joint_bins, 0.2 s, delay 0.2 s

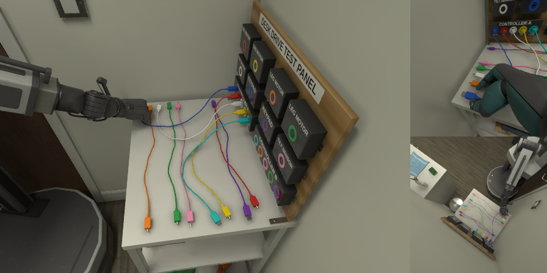R joints -32 57 24 68 -24 -26, 464 392 31, -24 63 -74, 95 29 -6, 10, tips 16 27 122, 15 68 123, 6 36 87, -8 31 78, -19 32 70. Torso joints 710. Base. Camera 803 -301 644, -7 69 -72, 99 13 2

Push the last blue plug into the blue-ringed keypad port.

127 126 131 132 129 124 25 128 128 128 128 128 128 128 128 128 128 128 128 128 128 128 128 128 128 128
